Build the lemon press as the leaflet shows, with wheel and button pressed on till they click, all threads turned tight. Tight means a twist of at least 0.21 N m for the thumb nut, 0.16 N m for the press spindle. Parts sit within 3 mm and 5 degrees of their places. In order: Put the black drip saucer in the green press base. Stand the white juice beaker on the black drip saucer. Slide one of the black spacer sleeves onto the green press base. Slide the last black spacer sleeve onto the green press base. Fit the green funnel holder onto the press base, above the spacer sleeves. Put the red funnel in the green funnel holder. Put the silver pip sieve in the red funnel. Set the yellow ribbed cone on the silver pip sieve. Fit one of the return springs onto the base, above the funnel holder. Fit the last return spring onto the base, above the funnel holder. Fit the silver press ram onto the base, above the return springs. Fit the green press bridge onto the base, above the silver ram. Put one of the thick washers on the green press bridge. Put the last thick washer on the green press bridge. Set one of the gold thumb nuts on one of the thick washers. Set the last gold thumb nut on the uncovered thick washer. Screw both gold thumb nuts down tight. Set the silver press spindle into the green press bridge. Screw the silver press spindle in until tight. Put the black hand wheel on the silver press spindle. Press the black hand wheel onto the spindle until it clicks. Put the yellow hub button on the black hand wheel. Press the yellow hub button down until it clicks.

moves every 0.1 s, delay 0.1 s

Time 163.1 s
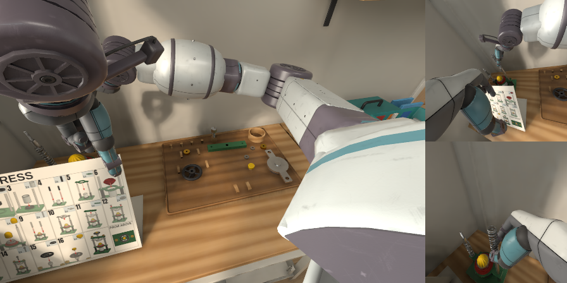C542 R395584374453583469448502585006t522540652i524575654m509555579e548564380 L443566312500600499579500439046t521488653i521397655m508446593e375496225 E448542

hold
hold
hold
R500500500
R500502500
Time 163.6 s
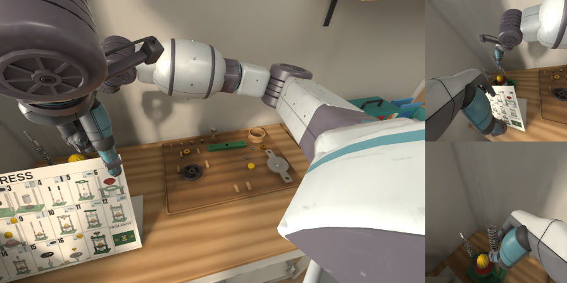C542 R395584374453583470448502585006t523539652i524575654m509555579e548564380 L443566312500600499579500439046t521488653i521397655m508446593e375496225 E448542

R500505500
R500506500
R500505500
Rt501516496
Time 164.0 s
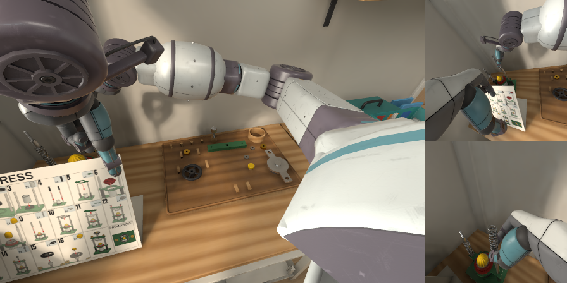C542 R395586374453583470448502585006t524539652i524575654m509555579e548565380 L443566312500600499579500439046t521488653i521397655m508446593e375496225 E448542

hold
hold
R499503501
hold
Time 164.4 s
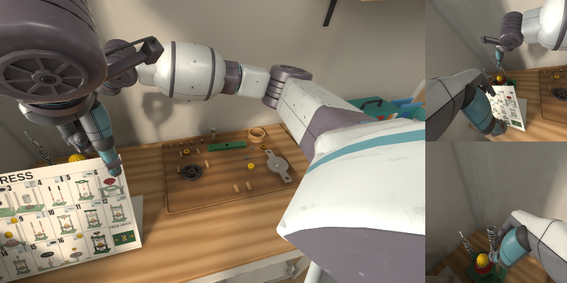C542 R395586374452583470448501585006t523539653i524575654m509555579e548565380 L443566313500600499579500439046t521488653i521397655m508446593e375496225 E448542

hold
R500501500
R500498500
R499496500
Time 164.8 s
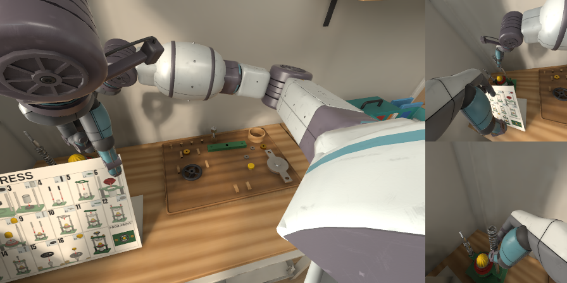C542 R395585374452583470448502585006t523539653i524575654m509555579e548565380 L443566313500600499579500439046t521488653i521397655m508446593e375496225 E448542

R499495500
R500496500
hold
hold
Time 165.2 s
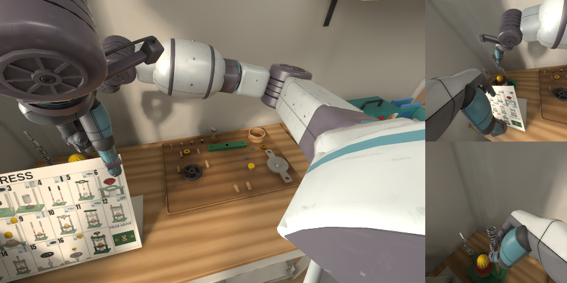C542 R395584374453583469448502585006t523539653i524575654m509555579e547564380 L443566313500600499579500439046t521488653i521397655m508446593e375496225 E448542

hold
R500500500
hold
Rt501517495
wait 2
R500501499500499500500
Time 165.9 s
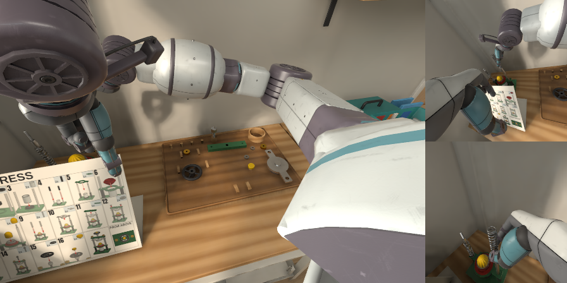C542 R395584374453583470448502585006t522539653i524575654m509555579e547564380 L443566313500600499579500439046t521488653i521397655m508446593e375496225 E448542

R499501498
hold
R500501500
R500502500
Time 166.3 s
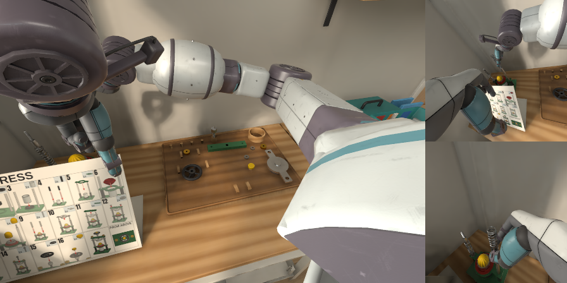C542 R394584373453583469447502585006t522539653i524575654m509555579e547564380 L443566312500600499579500439046t521488653i521397655m508446593e375496225 E448542

R500504500
R500505500
R500505500
R500504500
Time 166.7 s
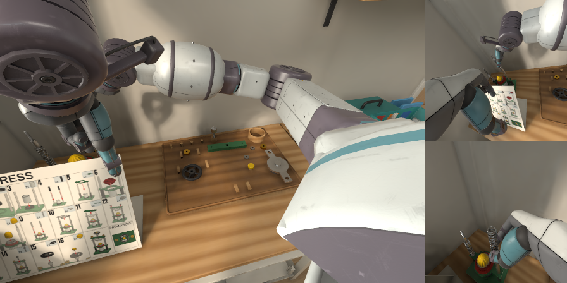C542 R394585373453583469447502585006t522539653i524575654m509555579e547565380 L443566313500600499579500439046t521488653i521397655m508446593e375496225 E448542

R500504500500500499500
hold
hold
R500501500
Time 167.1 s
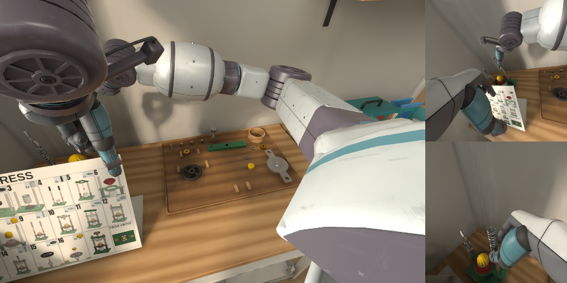C542 R395586374453583469447502585006t522539653i524574654m509555579e547565380 L443566313500600499579500439046t521488653i521397655m508446593e375496225 E448542

R500499500
R499497500
R499495500
R500495500
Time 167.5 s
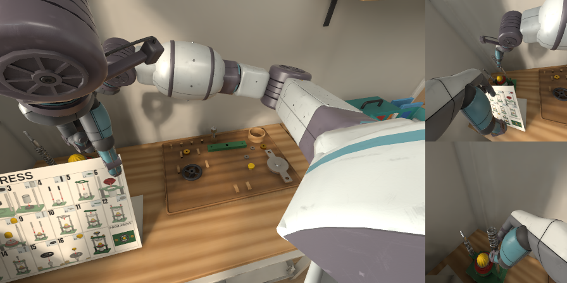C542 R395585373453583469447502585006t521539653i524575654m509555579e547565380 L443566312500600499579500439046t521488653i521397655m508446593e375496225 E448542

hold
hold
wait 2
R500501501
R500501502500501501500
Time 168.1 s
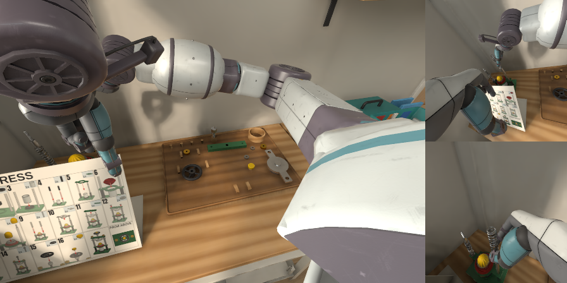C542 R395584373453583469447502585006t521539653i524575654m509555579e547564380 L443566312500600499579500439046t521488653i521397655m508446593e375496225 E448542

R500501501
R500501500
R500503500
R500505500e501499500
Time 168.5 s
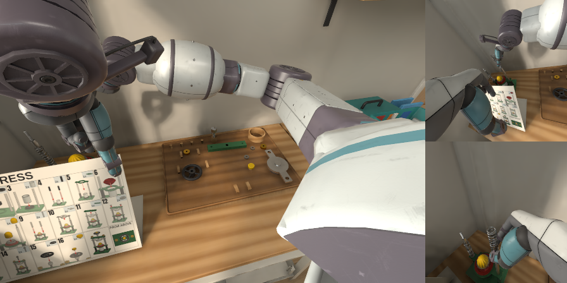C542 R394584374452583470448501585006t521539653i524575654m509555579e547565380 L443566312500600499579500439046t521488653i521397655m508446593e375496225 E448542

R500505500e502497501
R500504500e501499500
R500503500
hold
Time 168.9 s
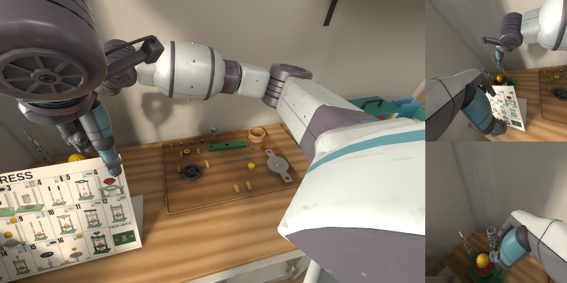C542 R395586374453583470448502585006t521539653i524575654m509555579e548564380 L443566312500600499579500439046t521488653i521397655m508446593e375496225 E448542

hold
hold
hold
R501508500
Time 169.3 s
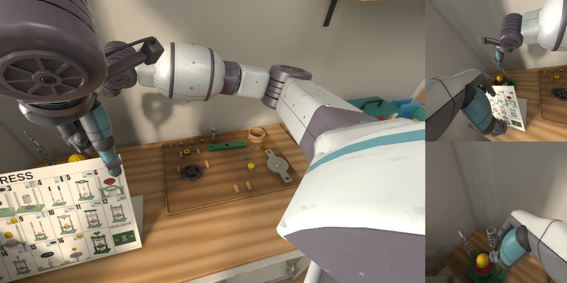C542 R394587374452583470448501585006t521539653i524575654m509555579e548565380 L443566313500600499579500439046t521488653i521397655m508446593e375496225 E448542

R501516499
R501525500
R500529500
R500535500
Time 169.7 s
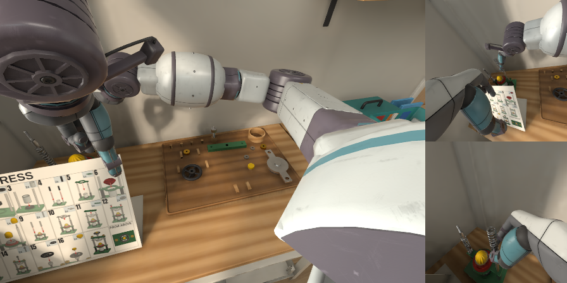C542 R395595374453583470448502585006t521539653i524575654m509555579e548567379 L443566313500600499579500439046t521488653i521397655m508446593e375496225 E448542

R500537500t503517495i502485495e503512497
R500538500e502511497
R500536500e502512497
R500532500
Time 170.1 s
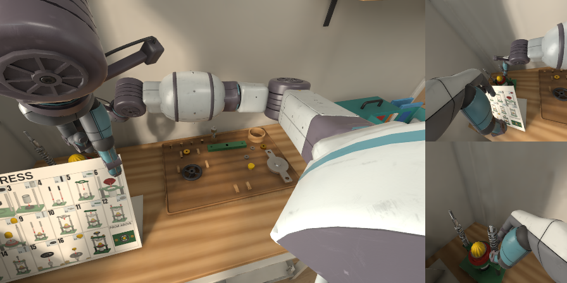C542 R395611374453583470448502585006t521539653i524575654m509555579e550573378 L443566313500600499579500439046t521488653i521397655m508446593e375496225 E448542

R501526500
R500517500
R500511500t503513496i502489496
R500505500t501504499i501496499
